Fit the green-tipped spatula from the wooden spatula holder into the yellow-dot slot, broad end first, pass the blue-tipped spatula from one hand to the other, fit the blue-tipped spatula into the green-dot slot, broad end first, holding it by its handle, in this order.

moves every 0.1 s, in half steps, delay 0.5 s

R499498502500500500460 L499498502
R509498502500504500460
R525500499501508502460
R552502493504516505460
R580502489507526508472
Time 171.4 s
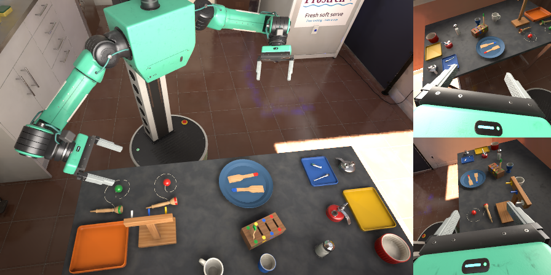C551 R436662353582557501503497400110e343689406 L569657451489561421409525532110e589663578

R598502486507532508500e538470451
R604504486507534508500e561482446
R606506485507534508500e584494444
R606506485507536510500e602498443
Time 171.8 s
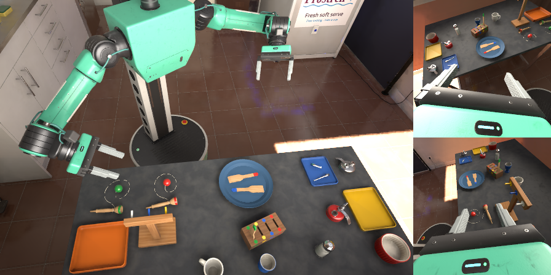C551 R440662352582557498499498400054e343688405 L569657451489561421409525532110e589663578

R606506485507536510500e616506449
R606506483507536508500e624504455
R605510481507536508500e631504463
R602516478507536510500
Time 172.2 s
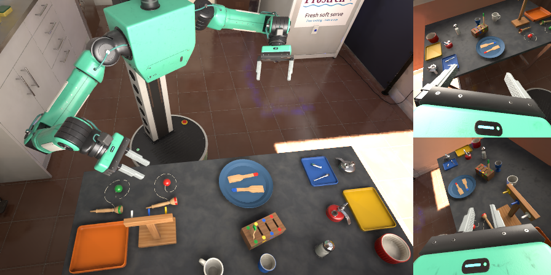C551 R463664349574564482474503403036e355682393 L569657451489561421409525532110e589663578

R603520474507536510500
R600522470507536510500
R600524470507536510500
R596526474505536511500
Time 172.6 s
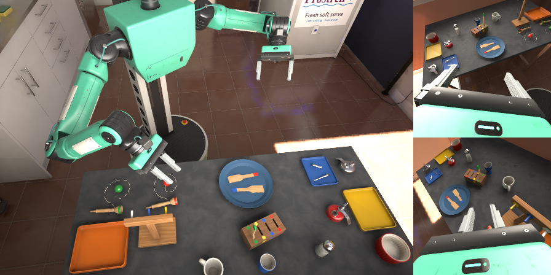C551 R482665345565570470453505412036e373683386 L569657452489561421409525532110e589663578

R600528477505536511500
R599528481507534508500e614454504
R594532480507532508500e599438502
R585538477505530509500e595440510
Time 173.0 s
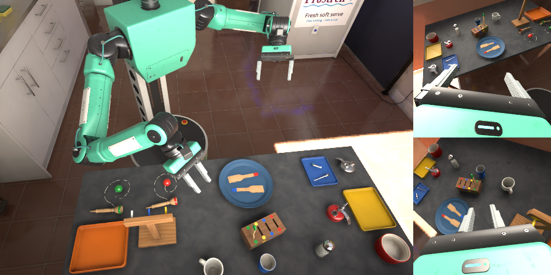C551 R504670339550576459432505427036e399681381 L569657452489561421409525532110e589663578

R568552476504522505500e575456513
R548566473502514501500
R523562472
R511548480500502500500
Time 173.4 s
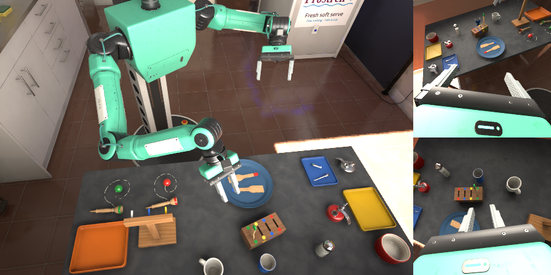C551 R525676334533582452416502446036e424675381 L570657452489561421408525532110e589663578

R503526491
R499508498
hold
hold
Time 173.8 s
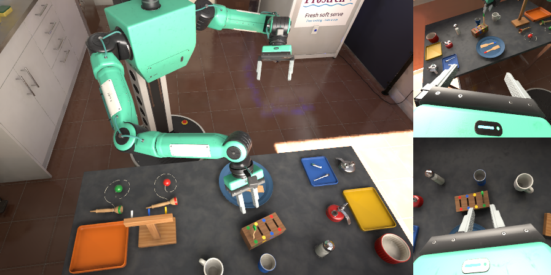C551 R538688328523584450409500459036e439666383 L570657452489561421409525532110e589663578

hold
hold
hold
R494496502
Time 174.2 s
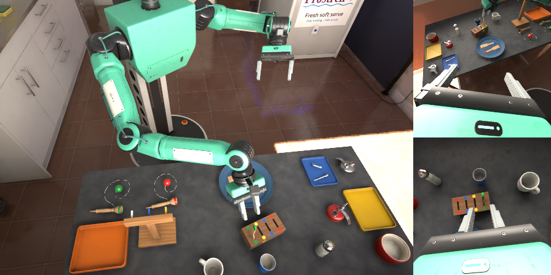C551 R539693326522584450409500459036e441667385 L569657452489561421409525532110e589663578

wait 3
R500508494
R504520486500498500500
R508536477
R512546471
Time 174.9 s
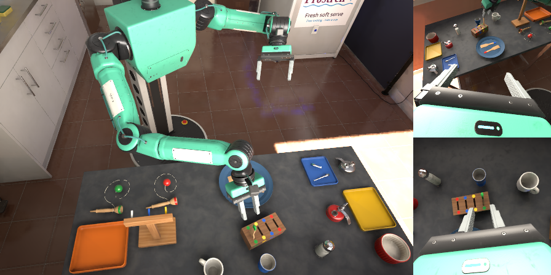C551 R539693326522584450409500459036e440667385 L569657452489561421409525532110e589663578

R512552469e526490511
R512550469e531486512
R509544472
R506540479
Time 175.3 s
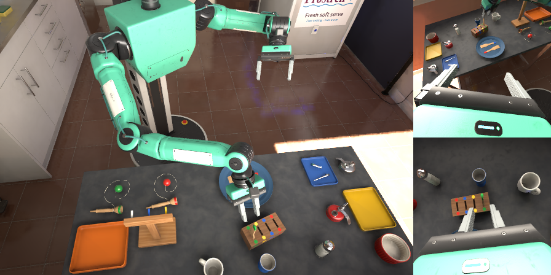C551 R539695325522584450409500458036e441668385 L569657452489561421409525532110e589663578

R504526486
R501514489
R499504496
hold
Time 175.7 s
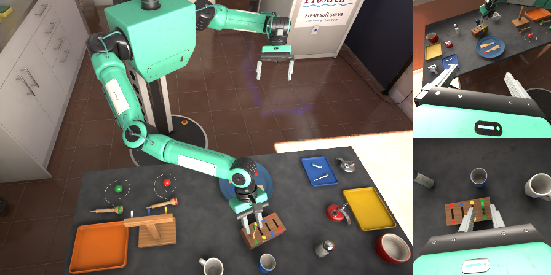C551 R542705318523584451409500458036e446666387 L569657452489561421409525532110e589663578

R496498501
hold
R496498501500500500464
R496496501
